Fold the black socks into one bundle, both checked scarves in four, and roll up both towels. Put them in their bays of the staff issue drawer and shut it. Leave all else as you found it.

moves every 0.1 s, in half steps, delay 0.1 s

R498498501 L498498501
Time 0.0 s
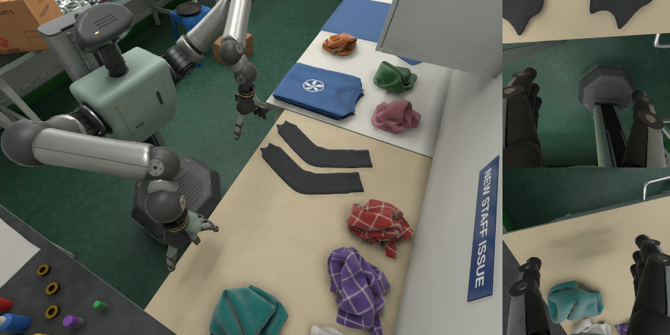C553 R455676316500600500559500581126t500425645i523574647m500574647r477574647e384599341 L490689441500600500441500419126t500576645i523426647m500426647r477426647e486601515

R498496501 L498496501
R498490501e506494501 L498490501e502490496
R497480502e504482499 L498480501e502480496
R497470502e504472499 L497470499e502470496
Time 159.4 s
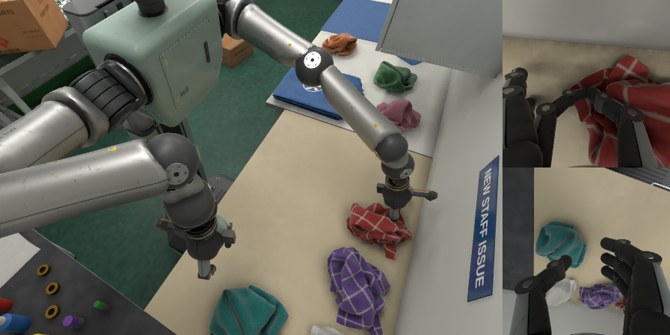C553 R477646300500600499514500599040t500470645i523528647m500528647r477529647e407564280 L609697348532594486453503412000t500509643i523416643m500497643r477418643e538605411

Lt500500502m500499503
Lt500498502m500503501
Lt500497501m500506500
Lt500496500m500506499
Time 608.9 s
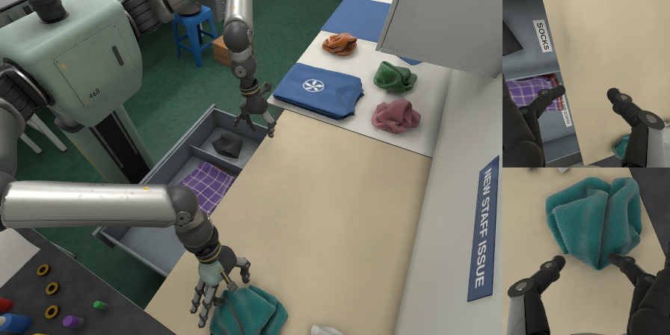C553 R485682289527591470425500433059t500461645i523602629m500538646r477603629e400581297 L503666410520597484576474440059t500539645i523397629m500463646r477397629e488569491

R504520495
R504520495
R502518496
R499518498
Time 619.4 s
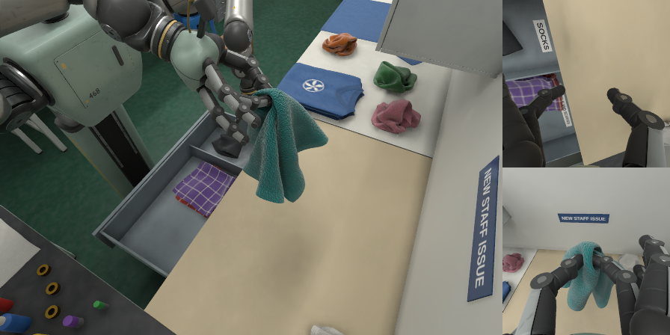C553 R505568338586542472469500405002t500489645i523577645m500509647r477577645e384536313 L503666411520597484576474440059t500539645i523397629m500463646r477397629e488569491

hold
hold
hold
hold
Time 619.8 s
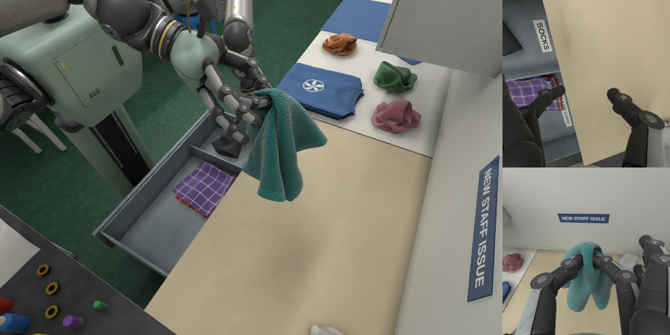C553 R505568338586542472469500405002t500489645i523577645m500509647r477577645e384536313 L503666411520597484576474440059t500539645i523397629m500463646r477397629e488569491

hold
hold
hold
hold
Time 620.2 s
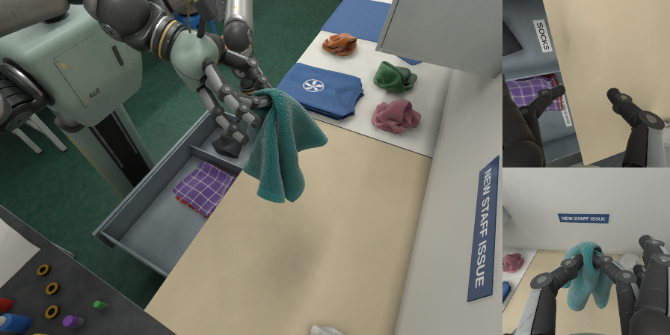C553 R505568338586542472469500405002t500489645i523577645m500509647r477577645e384536313 L503666411520597484576474440059t500539645i523397629m500463646r477397629e488569491

hold
hold
hold
hold
hold
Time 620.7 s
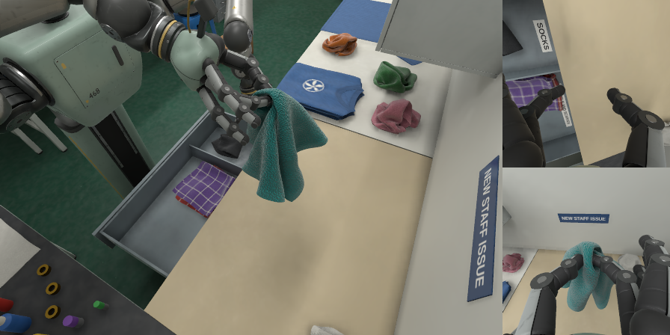C553 R505568338586542472469500405002t500489645i523577645m500509647r477577645e384536313 L503666411520597484576474440059t500539645i523397629m500463646r477397629e488569491

hold
L500488496488494502500t500499500m500501500
L500476491474486507500t500495500m500505500
L500472491468482508500
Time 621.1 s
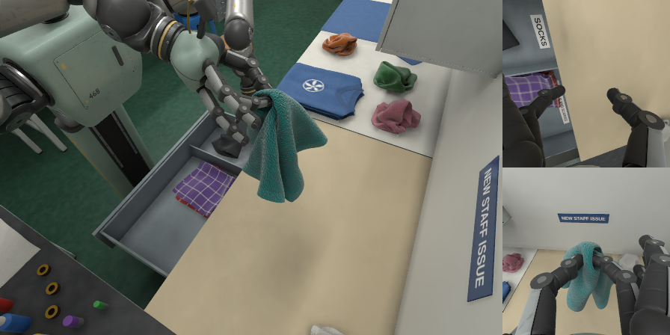C553 R505569337586542472469500405002t500489645i523577645m500509647r477577645e384536313 L503664409520596478578471444058t500539645i523397629m500463646r477397629e487570493

L499474489468484508500t500495500m500505500
L500474487470484507500t500498500
L501474486470484507500t500491498i500504503m500514497r500504503
L500472487470484507500t500498500i500499500m500502500r500500501
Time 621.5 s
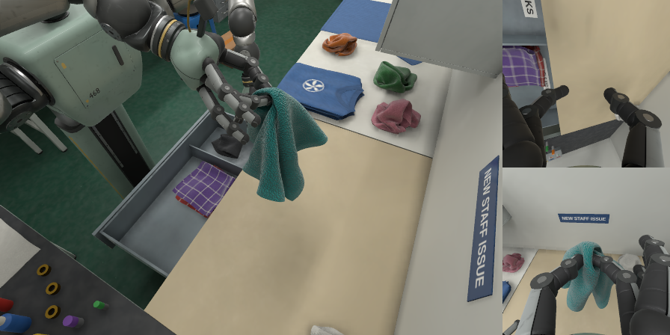C553 R505568338586542472469500405002t500489645i523577645m500509647r477577645e384536313 L503659407518589459586466463048t500534645i523398629m500468646r477397629e484575507

L501472488470484507500t500493499i500501501m500508499r500501501
L501474488468484508500t500501501i500498498m500495502r500498498
L500474487468484508500r500499499
L498474488470484507500m500495501
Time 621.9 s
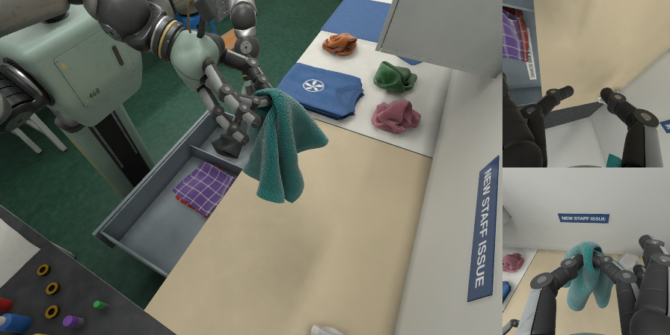C553 R505568338586542472469500405002t500489645i523577645m500509647r477577645e384536313 L504653403519579441592465482039t500530645i523398630m500473646r477398630e480581518

L498474488470484507500
L500474487468484508500t500501500
L499474485468484508500
L499474485470484507500
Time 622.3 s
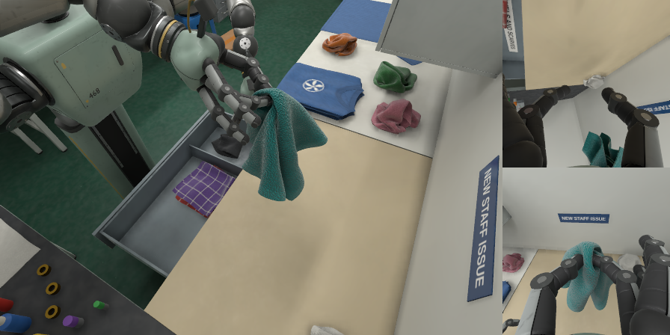C553 R505568338586542472469500405002t500489645i523577645m500509647r477577645e384536313 L505647400523565427595469502044t500531645i523398629m500470647r477398629e475587526

L500474487470484507500e486512516
L500474487468484508500
L497474486468484508500
L497474486470482507500
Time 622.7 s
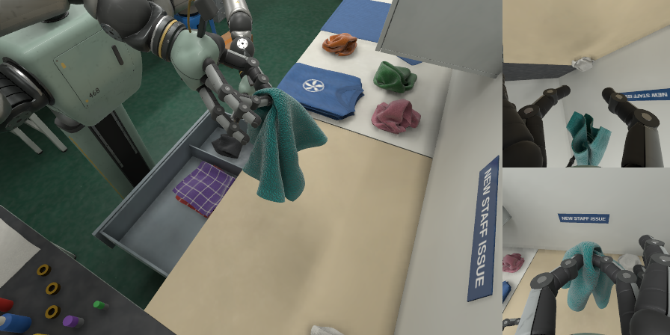C553 R505568338586542472469500405002t500489645i523577645m500509647r477577645e384536313 L505641397529548417595477520044t500532645i523398629m500470647r477398629e471590530

L498474483470482507500
L499474485470484507500
L499474485467484506500
L499474485469484505500
